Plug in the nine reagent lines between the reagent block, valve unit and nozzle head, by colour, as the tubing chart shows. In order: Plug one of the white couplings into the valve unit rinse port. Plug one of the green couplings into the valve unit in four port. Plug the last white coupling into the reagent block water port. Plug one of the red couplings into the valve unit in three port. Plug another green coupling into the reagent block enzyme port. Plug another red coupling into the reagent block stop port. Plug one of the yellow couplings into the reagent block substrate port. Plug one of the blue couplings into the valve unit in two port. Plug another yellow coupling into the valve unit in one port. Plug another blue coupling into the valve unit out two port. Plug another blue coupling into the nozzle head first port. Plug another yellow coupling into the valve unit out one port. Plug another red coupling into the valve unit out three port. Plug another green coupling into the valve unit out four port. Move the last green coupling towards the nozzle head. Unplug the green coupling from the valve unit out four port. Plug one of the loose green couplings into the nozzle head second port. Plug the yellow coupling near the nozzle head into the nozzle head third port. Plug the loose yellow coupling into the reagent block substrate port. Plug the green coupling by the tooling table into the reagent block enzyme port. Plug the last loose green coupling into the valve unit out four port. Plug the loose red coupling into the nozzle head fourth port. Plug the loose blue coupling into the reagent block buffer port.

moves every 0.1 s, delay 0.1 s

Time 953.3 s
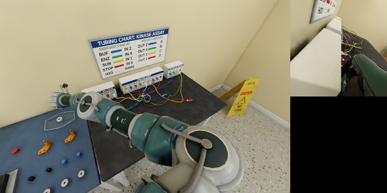C546 R420639372515593533592474530000t515537605i518558607m506545563r490543556l478541551e457578308 E451546

R501499504500500500500
hold
Rt505518489
hold
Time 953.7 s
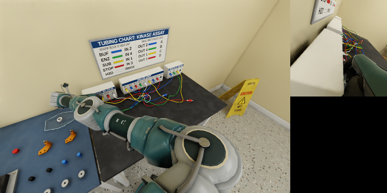C546 R421640372515593533592475530000t515537605i518558607m506545563r490543556l478541551e457579306 E451546

R501498501t504514492i503485492
R502498499t502505498i501494498e506496515
R503498497t500499500i500499500e513493525
Rt500499500i500501500e510495517
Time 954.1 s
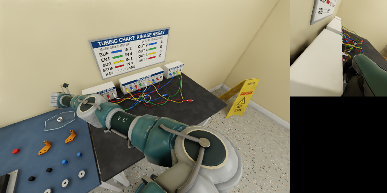C546 R421640371515593533592474530001t515536605i518559608m506545563r490543556l478541551e461578311 E451546

R503498498t500499499i500501499
R502497497t501498501i500502499
Rt501496500i500503499
Rt500496501
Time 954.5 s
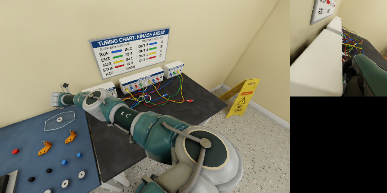C546 R422639371515593533592474530005t515533606i518562607m506545563r490543556l478541551e462577313 E451546

R501497497t500498499i499503500m500499502r500499501l500499501
R501493494t501499500m500499505r500499502
R501487490t502499501i500501501m500500506r500498506l501498505
R503480486499500503500m500500506r500499504l501499504
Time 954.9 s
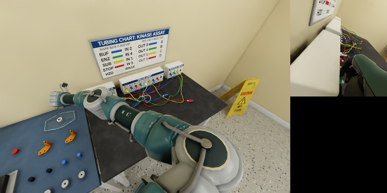C546 R422637369515593533592474530009t516531606i518564607m506544567r490541559l478540553e464575316 E451546

R505478482496500507500m500500506r500498504
R508481486491498515500m500499505r500498503l501500502e538476540
R509488491486496523500r500499503e550473543
R514490492481494523500e556477539
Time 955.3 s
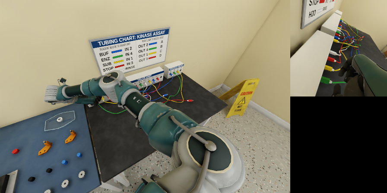C546 R423629364495597522594497534009t517530607i518565608m506543574r490539564l479539557e481564333 E451546

R517490490479491518500r500501502l500500502e553485530
R514491491485491507500
R509495493493493495500l500500502
R503498495499496492500t500499500r500500501
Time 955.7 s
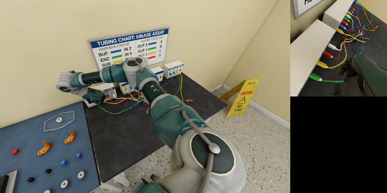C546 R428627360482598500589516543009t517530607i518565608m506543574r490540565l478539559e493560341 E451546

hold
R501499499
hold
hold
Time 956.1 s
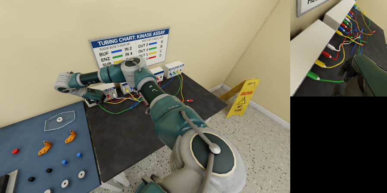C546 R429627360486599500589513544010t517529607i518565608m506543574r490540566l478539559e493559340 E451546

hold
B499499500
B494494500
B485485499
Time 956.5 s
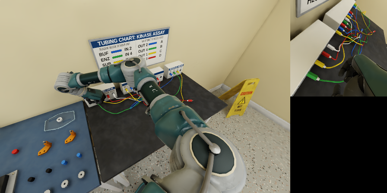C546 R429627359486599500589513544010t517529607i518565608m506543574r490540566l478539559e494559340 E451546

B476476499
B468468499
B462462499
B457457499
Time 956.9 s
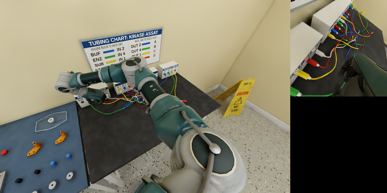C546 R429626360486599501589513544010t517529607i518565608m506543574r490540566l478539559e494559341 E451546

B454455499
B453453499
B453454499
B456456499
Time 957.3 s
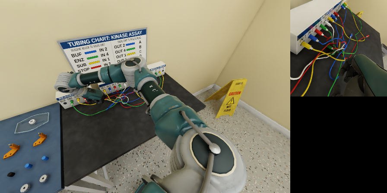C546 R429626359485599500589513544010t517529607i518565608m506543574r490540566l478539559e493559340 E451546

B460460499
B465465499
B471472499
B480480499
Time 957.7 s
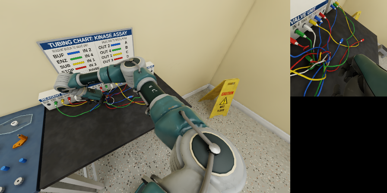C546 R428627359485599500589513544010t517529607i518565608m506543574r490540566l478539559e491560340 E451546

B489489500
hold
hold
hold
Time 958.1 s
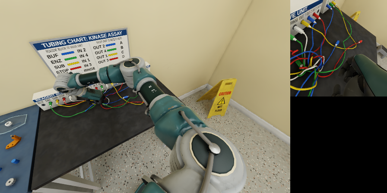C546 R428627359486599500589513544010t517529607i518565608m506543574r490540566l478539559e492560340 E451546

hold
hold
hold
hold
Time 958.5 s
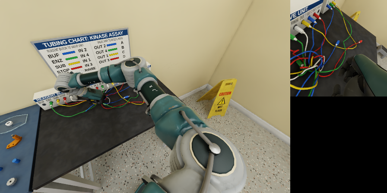C546 R429627360485599500589513544010t517529607i518565608m506543574r490540566l478539559e493559340 E451546

hold
E505500
E526500
R501499499 E556500
